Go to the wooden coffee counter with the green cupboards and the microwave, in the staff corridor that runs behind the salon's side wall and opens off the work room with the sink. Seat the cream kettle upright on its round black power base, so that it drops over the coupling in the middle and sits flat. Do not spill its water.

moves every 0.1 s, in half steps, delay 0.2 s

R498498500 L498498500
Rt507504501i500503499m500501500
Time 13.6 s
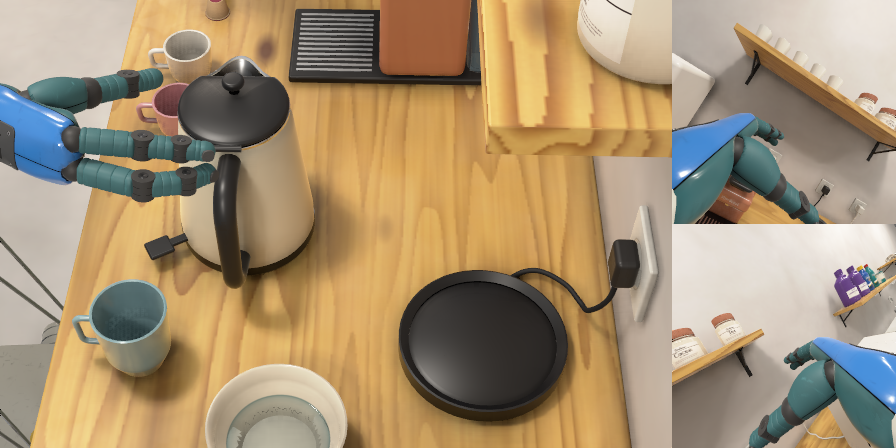C551 R468642391590522537541480411096t515488623i521606624m504606625e359670344 L461675532544514411412524459096t515512623i521394624m504394625e354713602

Rt537527501i501509496m500509499
R496496502t558557487i503525486m500522495
Rt551582467i505531479m500539482
Rt511589453i505530475m500536479
Rt486563463i503516485
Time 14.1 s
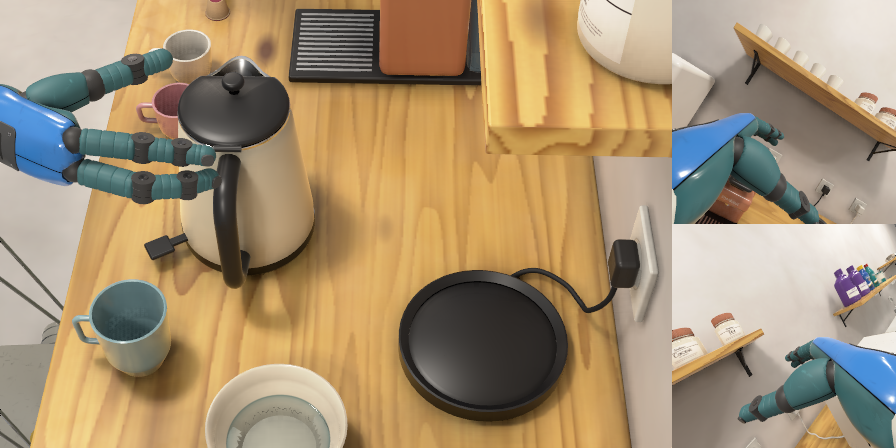C551 R468642391590522537541480411083t564523620i523621617m504622623e359670344 L461676532544514411412524460096t515512623i521394624m504394625e354713602

Rt479533480i501505495m500508493
R498498500t489510494i500497502m501500499
Rt496503499i498480513m501488509
Rt501498502i497457513m501464516
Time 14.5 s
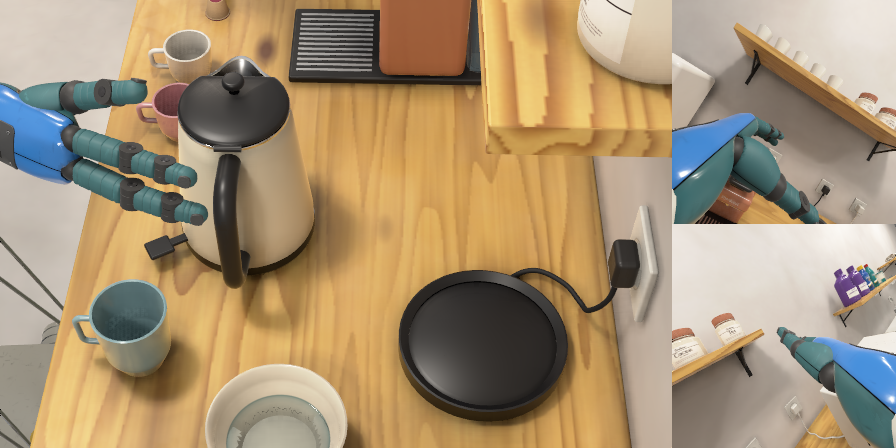C551 R468641391590522537541480411032t562600577i527642600m504652604e359670344 L461676532544514411412524459096t515512623i521394624m504394625e354713602

Rt504496503i497449502m500445509
Rt502496503i498461493m500448498
Rt504497501
Ri500494496m500488495
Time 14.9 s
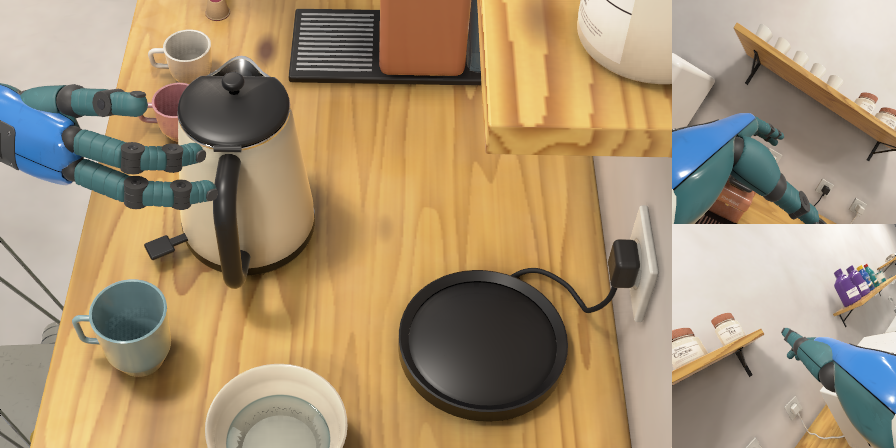C551 R468642391590522537541480411000t562598579i523592611m505605619e359670344 L461676532544514411412524459096t515512623i521394624m504394625e354713602

Rt502499500i500498499m500496498
hold
R498502502500498502500
R504524504502494508500
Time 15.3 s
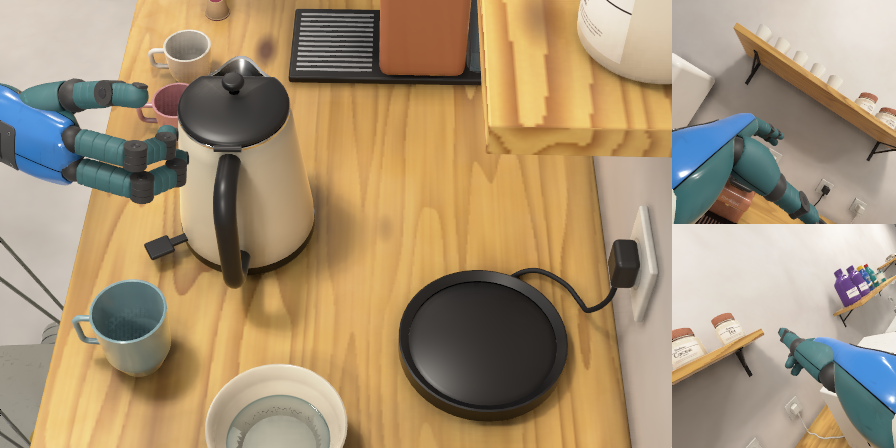C551 R468642391590522537541480411000t564596579i523581605m505584611e359670344 L461676532544514411412524459096t515512623i521394624m504394625e354713602

R514560511503484520500e496522502
R521602521509472530500e494542504
R522634535514458537500e492556508
R516652553522448537500e491566512
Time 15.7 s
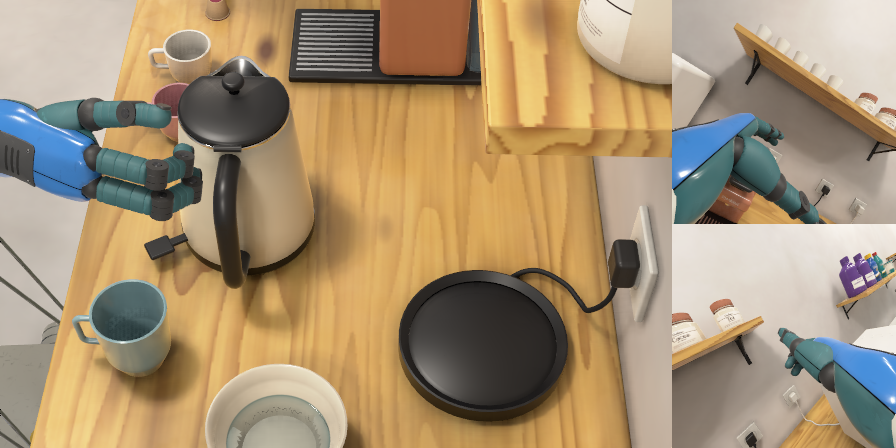C551 R471653393583532546552488415000t564596580i523581605m505584611e358674345 L461675532544514411412524459096t515512623i521394624m504394625e354713602

R505654568533442532500e489574516
R494640580543444522500e491580522
R488620582549450512500e489580526 L496496502
R487594575554460502500e491576528
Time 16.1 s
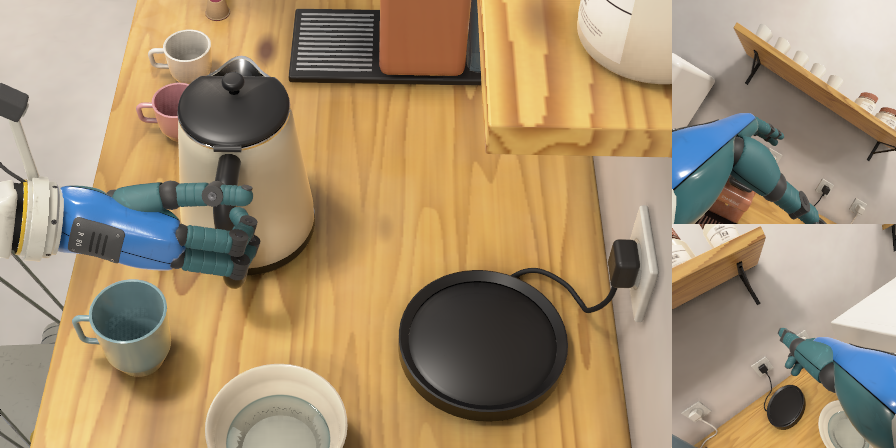C551 R472684407552534579579517441000t564596580i523581605m505584611e356689348 L461676532544514411412524459096t515512623i521394624m504394625e354713602

R489576564552474496500e491570530
R494560548548486494500e493562530
R498546534538494496500e495548526
R499532520526500497500e497532518
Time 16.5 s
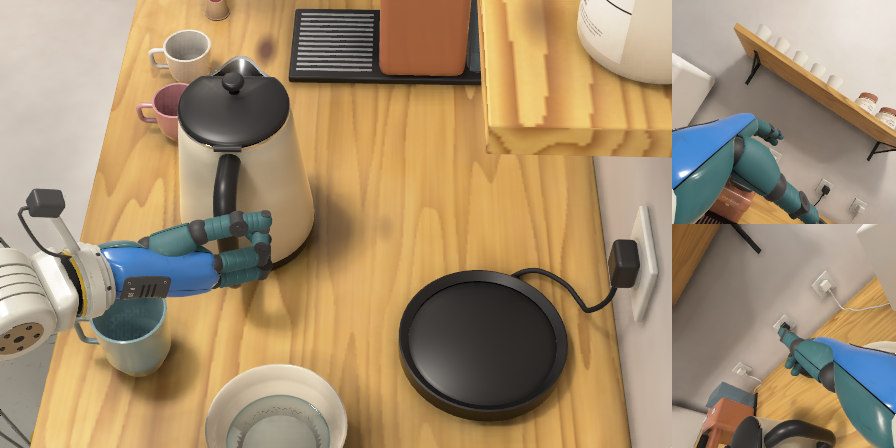C551 R470699421534503594589532467000t564596580i523581605m505584611e355703353 L461675532544514411412524459096t515512623i521394624m504394625e354713602

R498518510514502499500e498516510
hold
hold
hold
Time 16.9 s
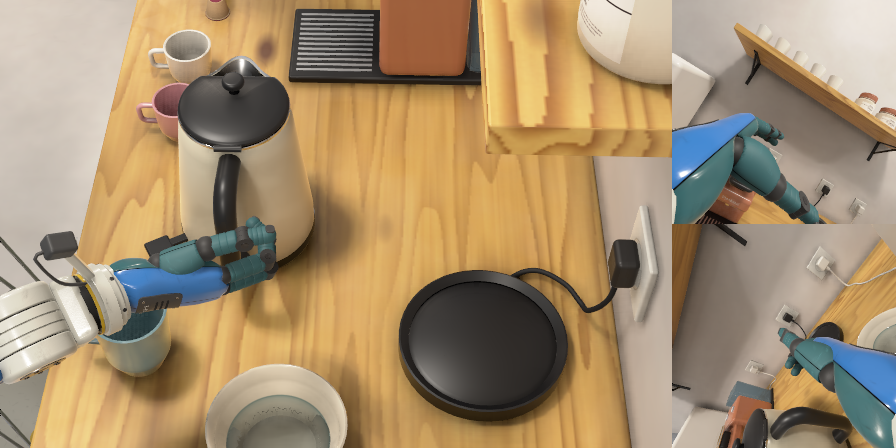C551 R470703423534490594589535471000t564596580i523581605m505584611e354707356 L461675532544514411412524459096t515512623i521394624m504394625e354713602

hold
hold
R496494502
hold
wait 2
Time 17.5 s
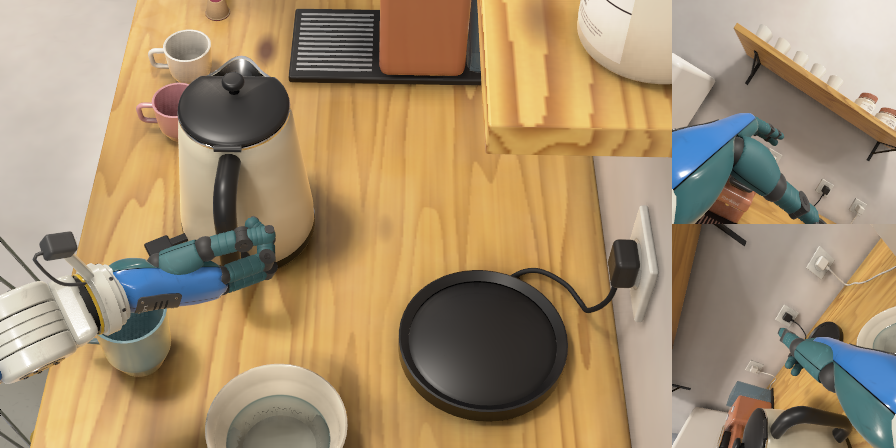C551 R469703423534490594589535471000t564596580i523581605m505584611e354707356 L461675532544514411412524459096t515512623i521394624m504394625e354713602

R496508508
R493522516 L498498500
R491542526
R489554532
R488558540
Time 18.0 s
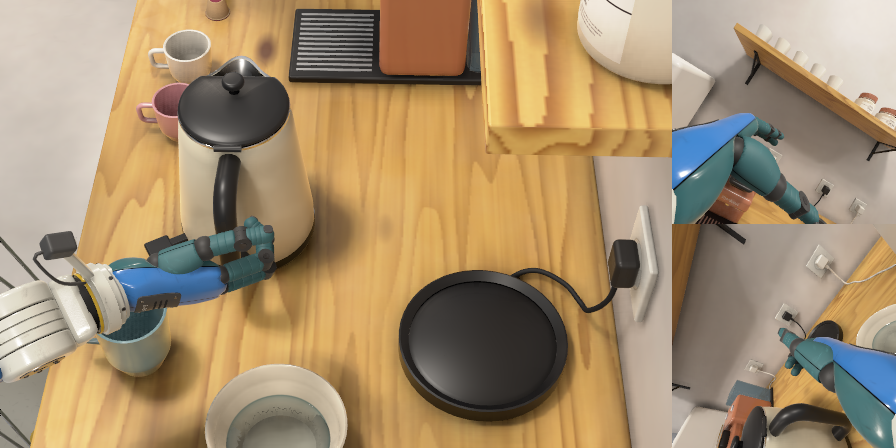C551 R469706425534490594589535471000t564596580i523581605m505584611e354709357 L461675532544514411412524460096t515512623i521394624m504394625e354713602

R488554544
R492538546
R494518546
R494506544
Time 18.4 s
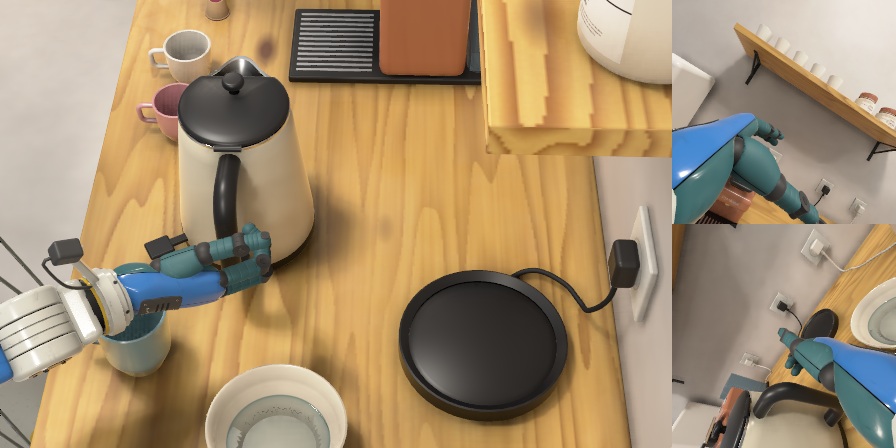C551 R467718433534490594589535471000t564596580i523581605m505584611e353718364 L461676532544514411412524459096t515512623i521394624m504394625e354713602

R494500538
R493498532
R493496524
R493498512
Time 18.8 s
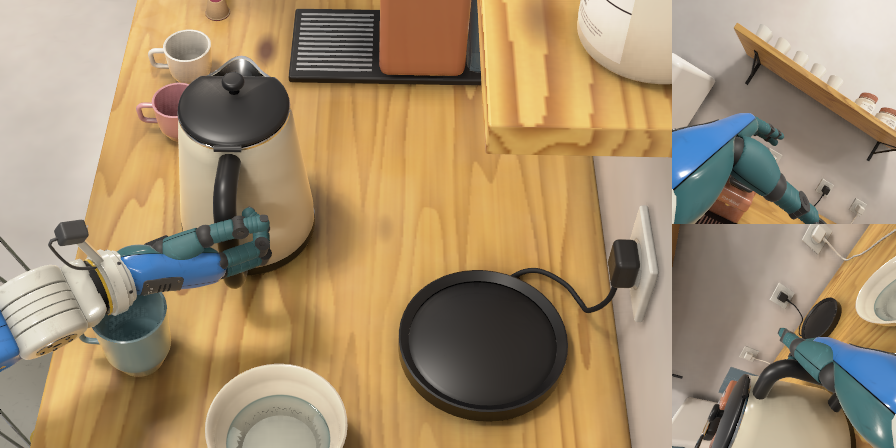C551 R466719442534490593589535471000t564596580i523581605m505584611e352727373 L461676532544514411412524459096t515512623i521394624m504394625e354713602

R496498504
hold
hold
hold
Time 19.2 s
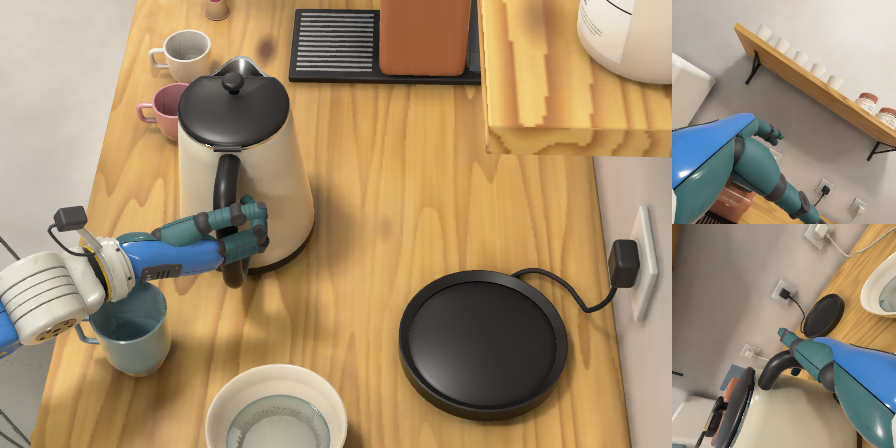C551 R466719444534490594589535471000t564596580i523581605m505584611e351728375 L461676532544514411412524459096t515512623i521394624m504394625e354713602

Ri500487493
hold
Ri500488492
Ri499490491
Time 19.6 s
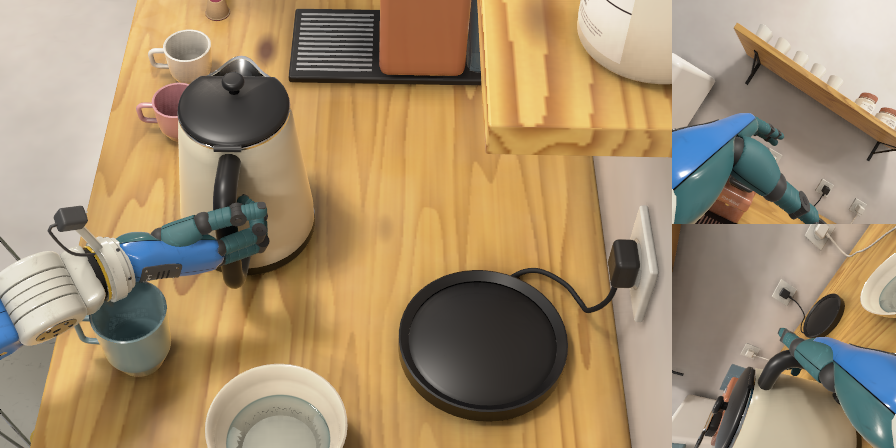C551 R466719444534490594589535471000t564596580i523571600m505584611e351728375 L461676532544514411412524459096t515512623i521394624m504394625e354713602

Ri500491491
Ri500492490
Ri500498498m500493495
Rt498501500i500498497m500491494
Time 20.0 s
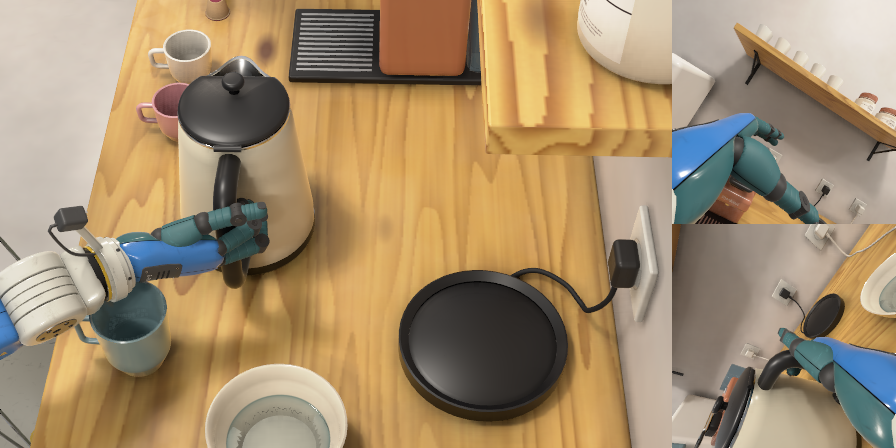C551 R466720444534491594589535471000t564596580i523560590m505584611e352728375 L461676532544514411412524459096t515512623i521394624m504394625e354713602

Rt497501500i500497496m500490494
Ri500496495m500491495
Rt497501500i500496494m500490494
Rt496502499i500496494m500491494
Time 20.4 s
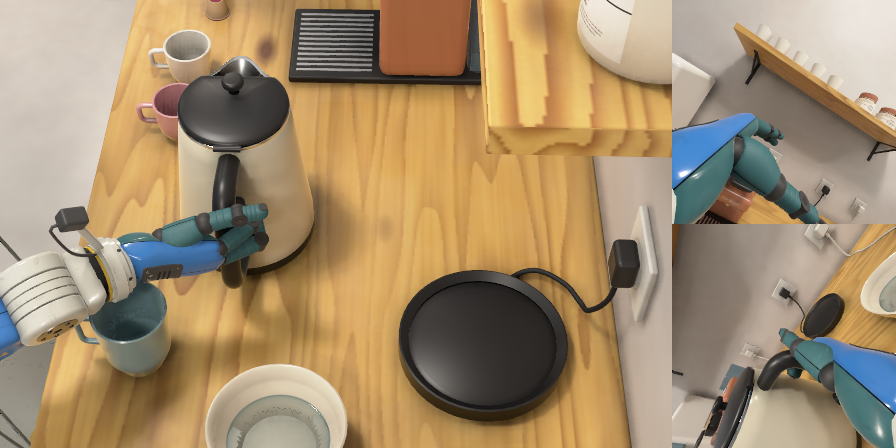C551 R466720444534491594589535471000t562597579i523557588m505574604e352728375 L461676532544514411412524459096t515512623i521394624m504394625e354713602

Rt496502499i499497494m500492494
Rt496502499i500497494m500494495
Rt496501499i500497494m500494495
Ri500497494m500495495
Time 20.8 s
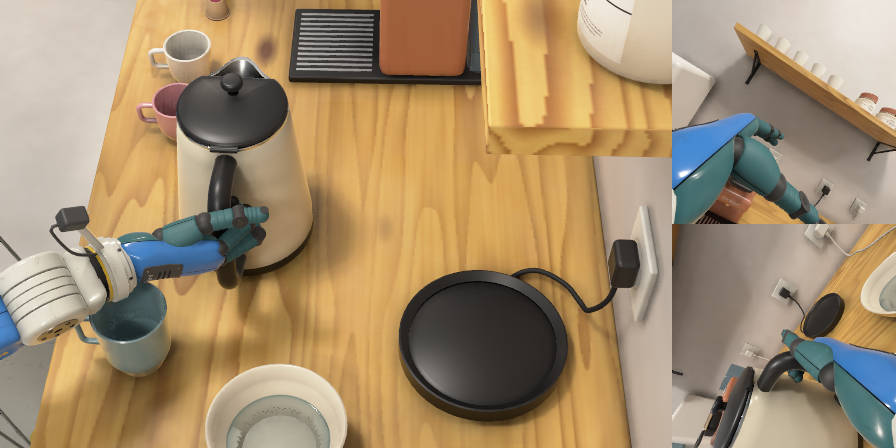C551 R466720444534491594589535471000t558599579i522553584m505564597e351728375 L461676532544514411412524459096t515512623i521394624m504394625e354713602

Ri500497494m500495494
Rt499500500m500495494
R498494498i500498494m500496494
R500494498502502498500i500498494m500496494
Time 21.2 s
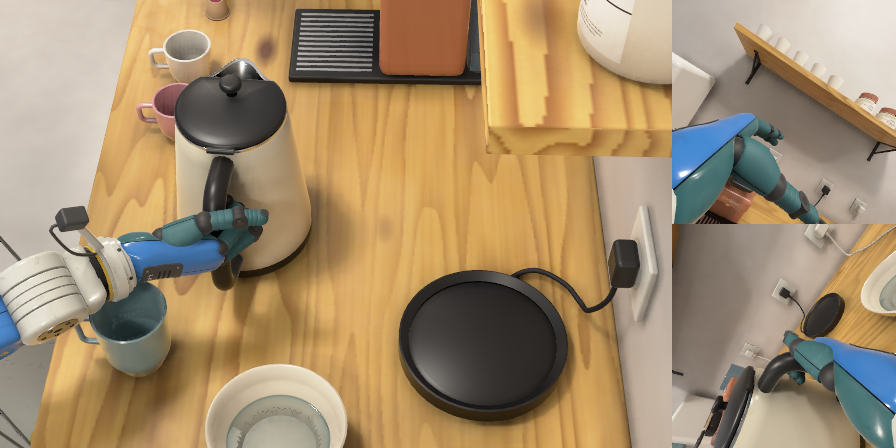C551 R466720444534490594589535471000t555600578i522549581m505559590e351728375 L461676532544514411412524459096t515512623i521394624m504394625e354713602

R502494500i500498494m500497494
R502496498502502500500i500498494m500497494
R504496498502500500500t502500500i500498494m500497494
R504496498504500500500t505498501m500498494
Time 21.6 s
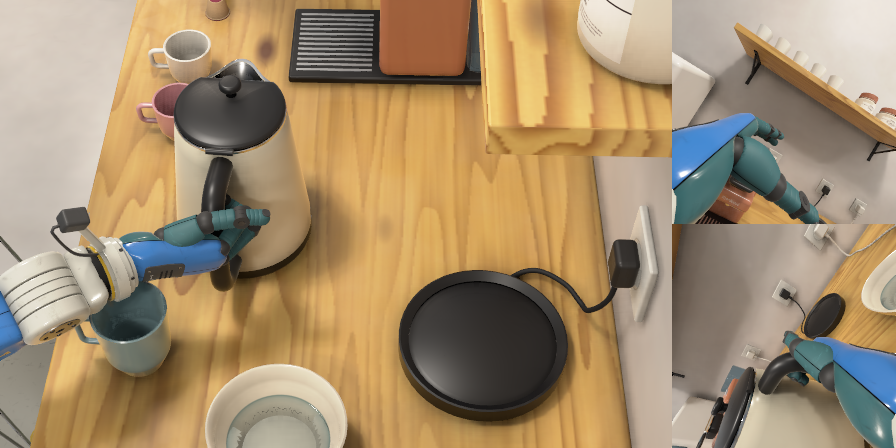C551 R467720444535489593589535471000t555599578i522546578m505555583e352729376 L461676532544514411412524459096t515512623i521394624m504394625e354713602

R506496500t507497501i501499494m500498495
R506496500504500500500t507497502i501499495m500499495
R504490500504502498500t505498501m500499496
R502478502506504496500i500499495m500499496
